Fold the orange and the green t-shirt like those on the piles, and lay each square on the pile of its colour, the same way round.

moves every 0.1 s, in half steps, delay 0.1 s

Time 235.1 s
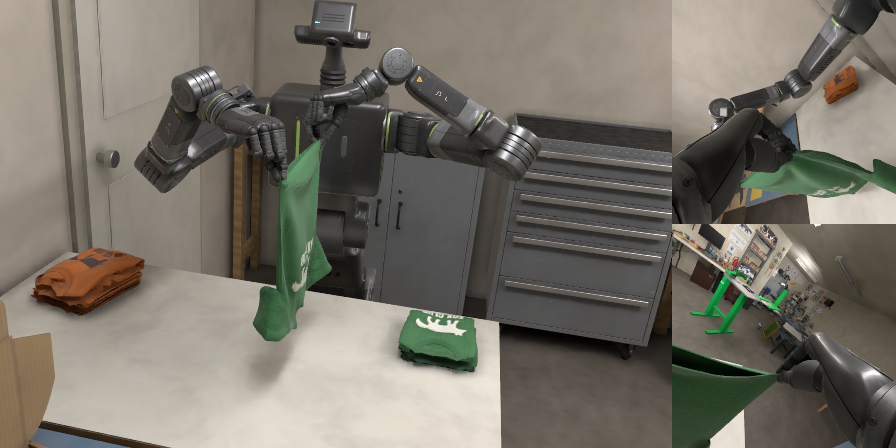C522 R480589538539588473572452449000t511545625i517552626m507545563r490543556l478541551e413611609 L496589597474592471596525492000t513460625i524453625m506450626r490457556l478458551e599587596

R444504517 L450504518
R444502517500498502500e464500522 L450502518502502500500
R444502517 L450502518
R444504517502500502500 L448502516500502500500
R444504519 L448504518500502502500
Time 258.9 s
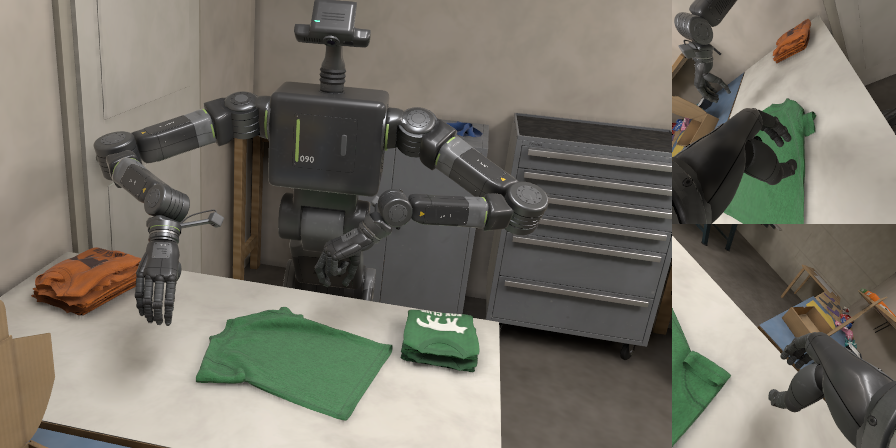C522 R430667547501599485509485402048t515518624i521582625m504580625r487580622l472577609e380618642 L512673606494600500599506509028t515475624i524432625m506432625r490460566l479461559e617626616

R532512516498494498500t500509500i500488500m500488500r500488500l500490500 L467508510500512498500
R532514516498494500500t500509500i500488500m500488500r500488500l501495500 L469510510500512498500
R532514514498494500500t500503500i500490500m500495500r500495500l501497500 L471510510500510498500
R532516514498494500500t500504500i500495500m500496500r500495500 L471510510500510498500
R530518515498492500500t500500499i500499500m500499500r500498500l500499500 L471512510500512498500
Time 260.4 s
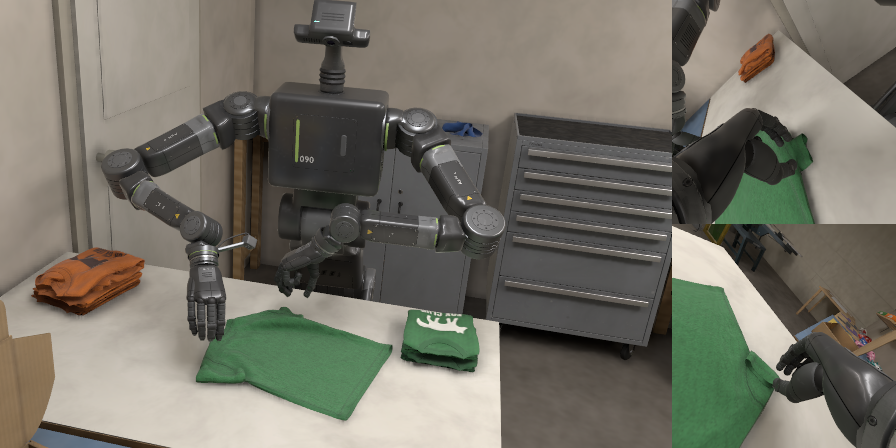C522 R451684557505598481526480406012t515533625i521560625m504561625r487561622l473563609e384629642 L491685611501600500598499479028t515475624i524432625m506432625r490460566l479461559e591636602

R515532506498494500500 L489528505500506502500
R513530506498494500500 L491526507498506500500
R511524507 L493522507498504500500
R509518505500498500500 L495516505500504500500
R506512501500498500500 L496512502
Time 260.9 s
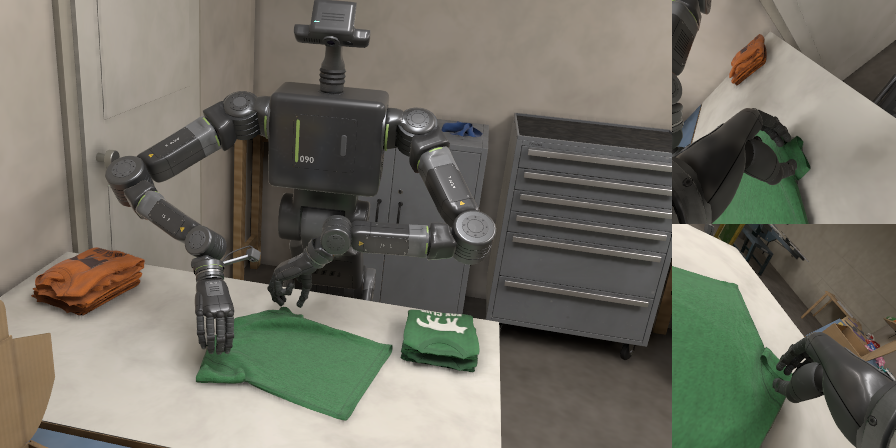C522 R455692559506598480531479407013t515533625i521560625m504561625r487561622l473563609e387633642 L487693613500600500597500474028t515475624i524432625m506432625r490460566l479461559e587640603

hold
hold
hold
R500498504 L502500500
R501504510 L502506500
R500510516502500500500 L504514500
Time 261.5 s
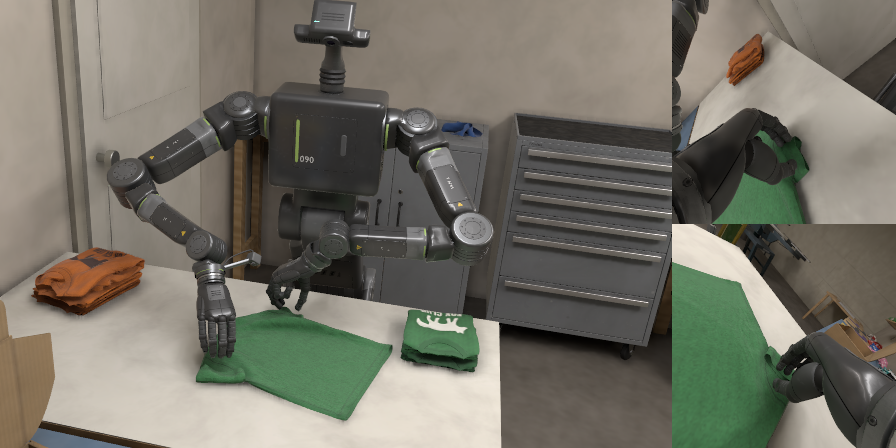C522 R456694559506598480532479407013t515533625i521560625m504561625r487561622l473563609e387634642 L486695613500600500596500473028t515475624i524432625m506432625r490460566l479461559e586641603

R500516514504500502500 L502518502
R501522510506500501500 L502520502500502502500
R503526506506500501500 L502522502
R502526504 L502520500
R502518502 L500512500
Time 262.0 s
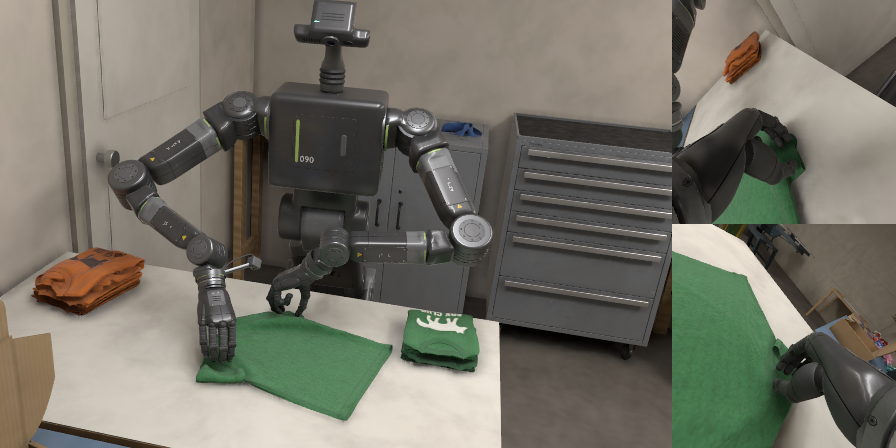C522 R455698561506598484532483407013t515533625i521560625m504561625r487561622l473563609e388636643 L487699613500600500596500472028t515475624i524432625m506432625r490460566l479461559e586643604

R502508500 L500506502
R500508500t500499500 L502506502
R500506500
hold
R500504500 L502504500i500498501m500499501
Rt500498500
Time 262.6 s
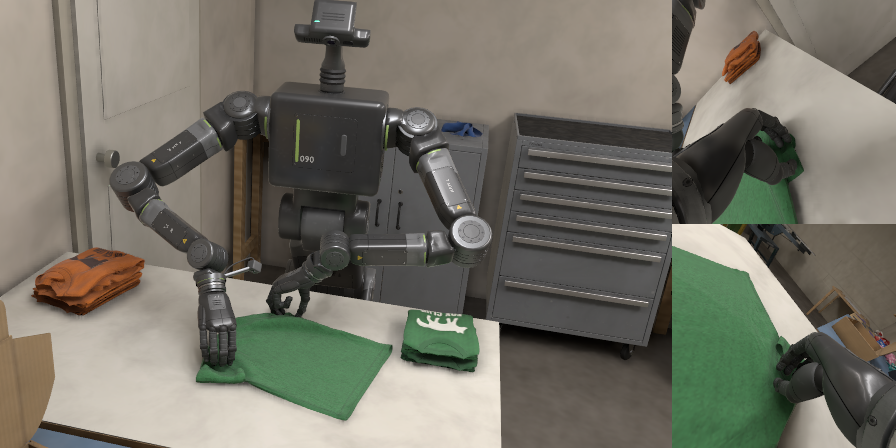C522 R456701562506599485532484407011t515534624i521560625m504561625r487561622l473563609e388637643 L486701613499600500596501472027t515475624i523433625m506433625r490460566l479461559e586643605

Li501497501m501498501
hold
Rt500498501
Li500496501
Rt500498501
Lm500498500
Lt500495500i500503500m499505500
Rt500497501 L502504500i500504500
R500504502 Li500504500
Lt500496500i500504500m500505500
Lt500496500i500504500m500505500
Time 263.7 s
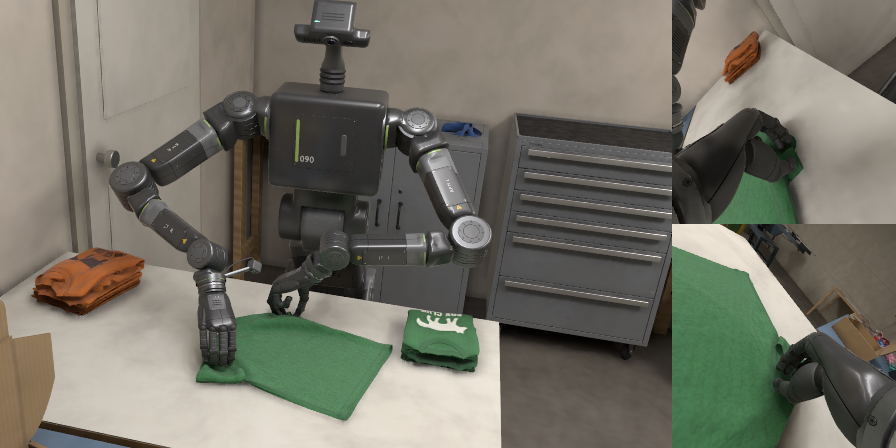C522 R456701561506599484532483407012t515534624i521560625m504561625r487561622l473563609e388637643 L486701613499600500596501472019t515471624i523436625m506436625r490460566l479461559e586644605

Li500504500m500505500
Rt500496501 L504506500t500496500i500504500m500505500
Lt500496500i500504500m500505500
Lt500496500i500504500m500505500
Lt500495500i500504500m500505500
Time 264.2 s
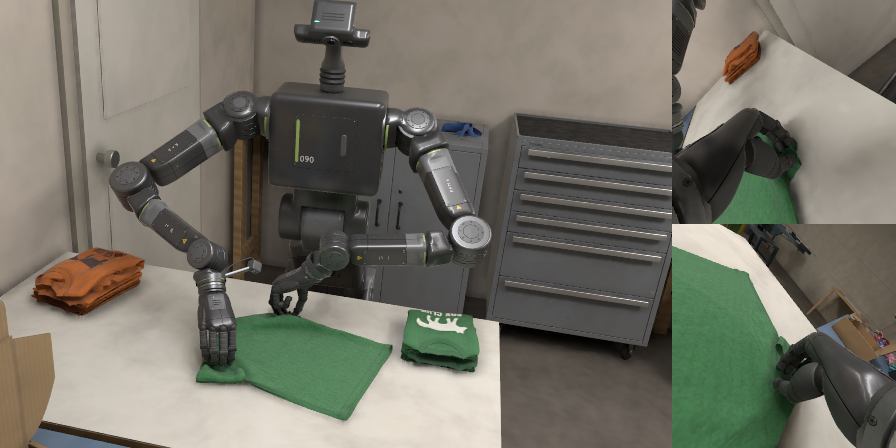C522 R456701562506599484532483407012t515534624i521560625m504561625r487561622l473563609e388637643 L486701613499600500596501472009t515466624i523442625m506443626r490460566l479461559e586644605

Lt500495500i500504501m500506500
L506504499t500494500i500504501m500506500
Rt500495501 Lt500493499i500505500m500506499
Lt500491499i500507498m500503499
Lt500489497i499506498m500506497
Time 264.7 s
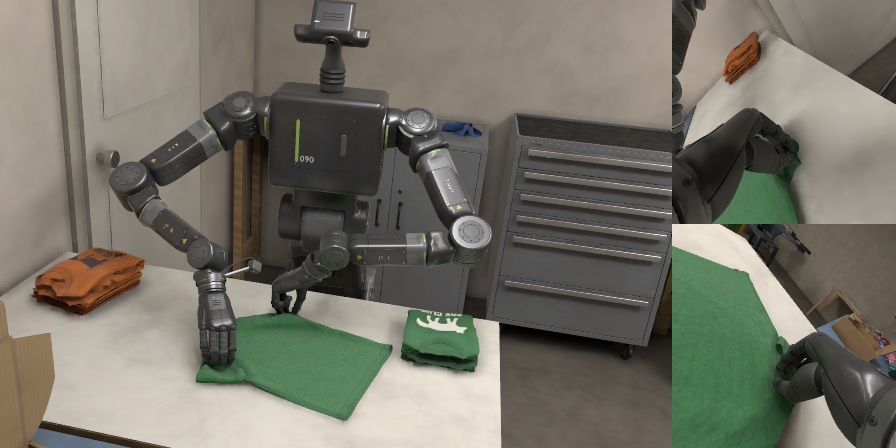C522 R456701562506599484532483407012t515534624i521560625m504561625r487561622l473563609e388637643 L486701613499600500596501472001t515463626i524447626m506447627r490460566l479461559e586643605

L504506500t502476491i497511496m499512494r500500498l500500498
Lt504465483i495516493m498518490r500500497
Lt505462481i495518492m497519489l501500497
Rt500495501 Lr500500497
Lr500500497l501499498
Ll501499498
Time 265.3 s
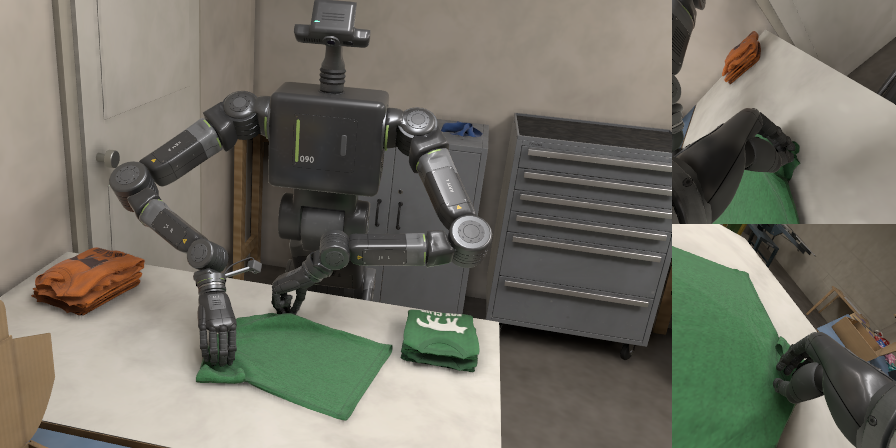C522 R456701561506599484532483407012t515534624i521560625m504561625r487561622l473563609e388637643 L486701613499600500596501472000t514461625i523449626m506449626r490460562l479461556e586643605

Lr500500497l500500498
Ll500500498
Rt500494502 L504504498r500499497l500500498
Ll500499498
Ll500499498
Lr499499498
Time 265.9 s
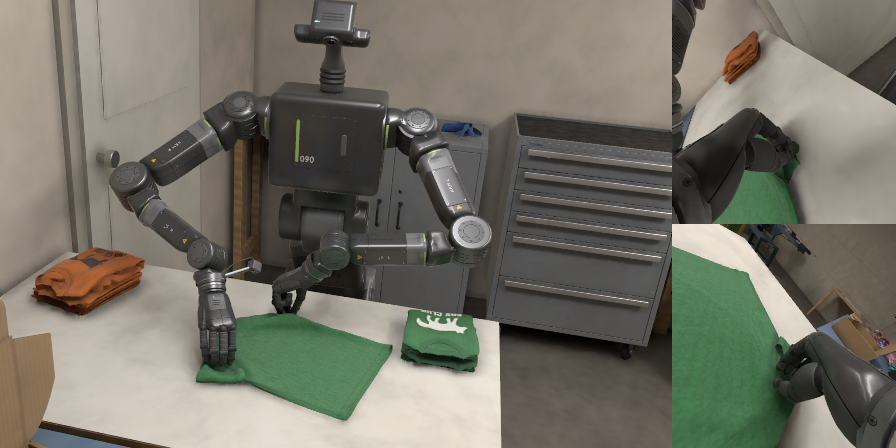C522 R456700561506599484532483407012t515534625i521560625m504561625r487561622l473563609e388637643 L487701613499600500596501472000t514461625i523449626m506449626r490459558l479459552e586643605

Rt500494501 Ll500499499
Lr499499499
Lr500498499
L502506500
hold
Li496518492
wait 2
L502498500500502498500t505462481m498519489
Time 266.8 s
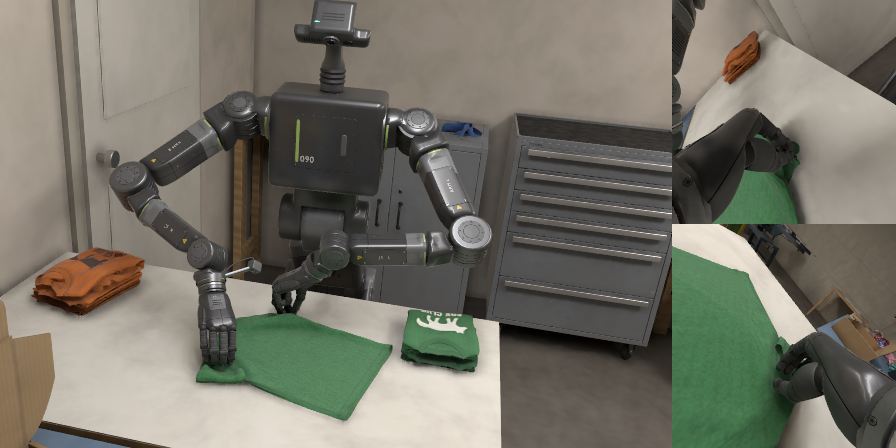C522 R456700561506599484532483407012t515533625i521560625m504561625r487561622l473563609e388637643 L486701613499600500596501472000t514462626i523450626m506449626r490457556l478458551e586643605

Rt500494500 L506496501500504498500
L506490503500508498500
L507486505500510498500
Rt500494501 L507486507500514500500
L509492509500520500500
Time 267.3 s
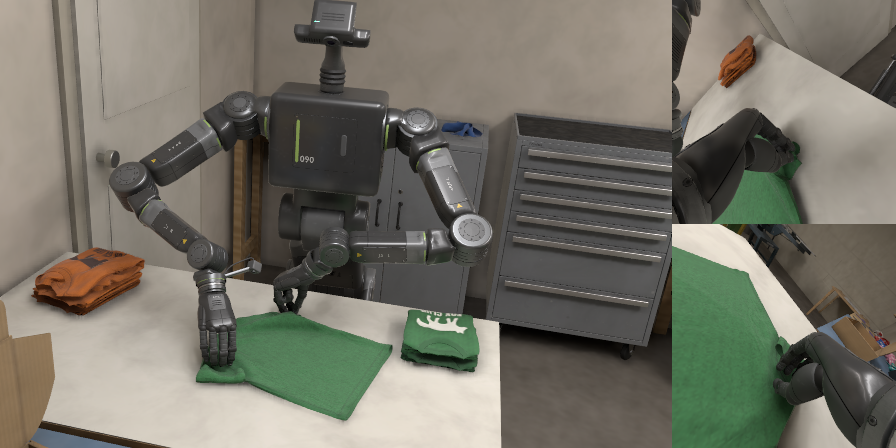C522 R456701561506599484532483407013t515533624i521560625m504561625r487561622l473563609e388637643 L488699614501600500594499466000t514462626i523450625m506449626r490457556l478458551e586642603

L509494509500522500500
Rt500495502 L509496509500520500500
L509498511500520500500
L512498513500520500500
L512498513500522500500
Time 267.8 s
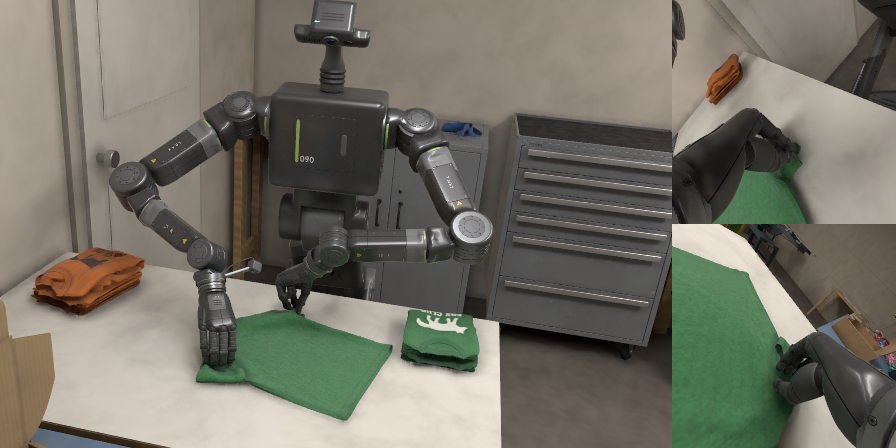C522 R456701561506599484532483407013t515533624i521560625m504561625r487561622l473563609e388637643 L490698616500600500586499449000t514462626i523450625m506449626r490457556l478458551e586640602

L512498513500520500500
L510498513500518500500
L509498511502516500500
L507498509502514500500
L507498507500510500500
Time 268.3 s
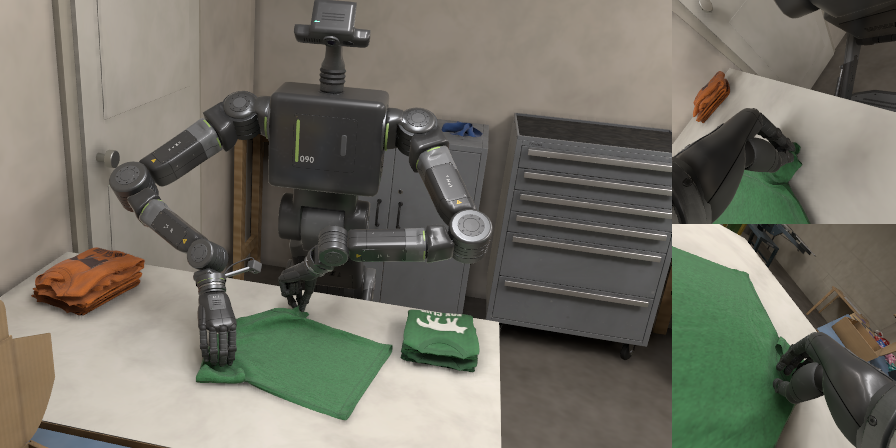C522 R456701561506599484532483407013t515533624i521560625m504561625r487561622l473563609e388637643 L492698619500600500577500437000t514462626i523451625m506449626r490457556l478458551e585639601

hold
hold
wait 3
R500502502 L497500506
R500500498 L495500513
R499498490498502500500 L496498517
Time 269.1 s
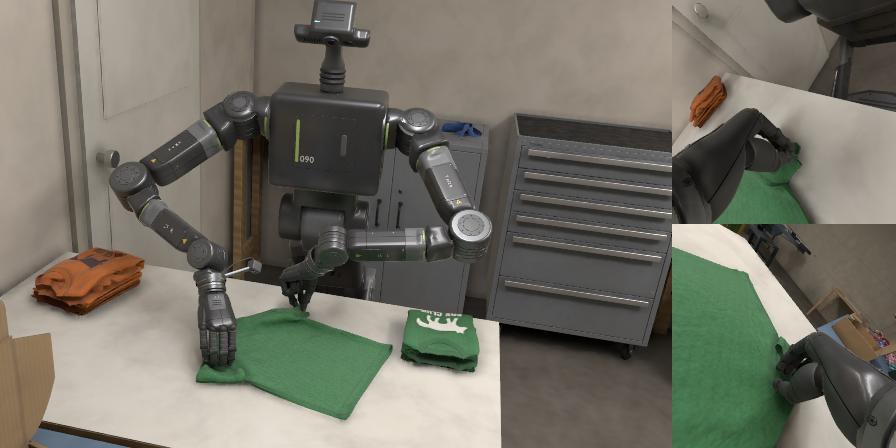C522 R456700561506599484532483407013t515533624i521560625m504561625r487561622l473563609e388637643 L493698620500600500574500433000t514462626i523451625m506449626r490457556l478458551e585639601

R498498482496504500500t499496501 L497498512
R499500472496506500500t499499501 L499500508
R500502466496508500500t499501500 L501500506
R502502464t499502500
R502502464498506500500t499503499
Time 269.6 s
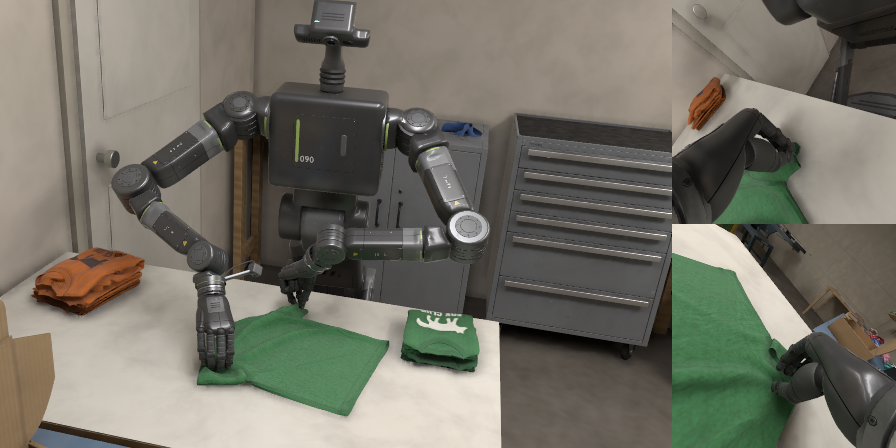C522 R455700557505598483529482406017t515529626i521560625m504561625r487561622l473563609e391638640 L492698623500600500574500433000t514462626i523451625m506449626r490457556l478458551e584639601

R501502462498506500500t499503499
R499502462498506500500t499503499
R499500462500504500500 L502500502
R499500462502504502500t499503499 Li496517492
R501500462504504502500
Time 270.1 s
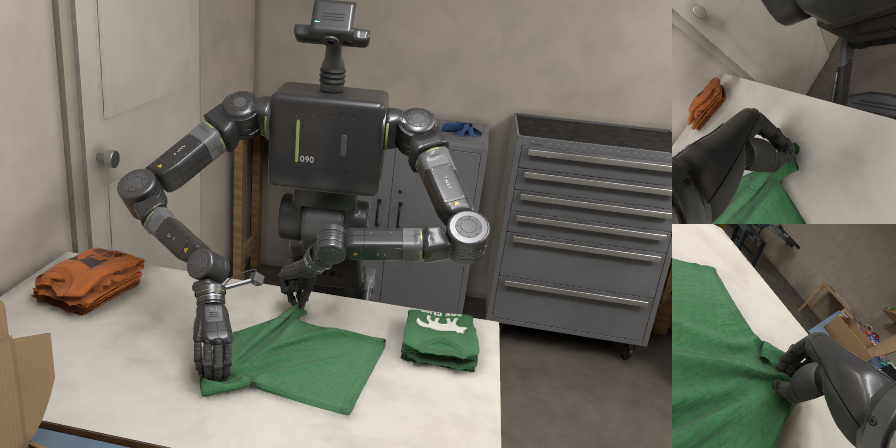C522 R456700546505598482524481405014t515531625i521560625m504561625r487561622l473563609e396638635 L492698623500600500574500433000t514462626i523451625m506449626r490457556l478458551e584640601

R501500462506502501500t499504499 L500500502
R499500460506502501500t498505499e526484465
R499500460506502503500e528482464
R497496462506506503500t496508498e528484466
R496492466506508503500t496510498 L503500506
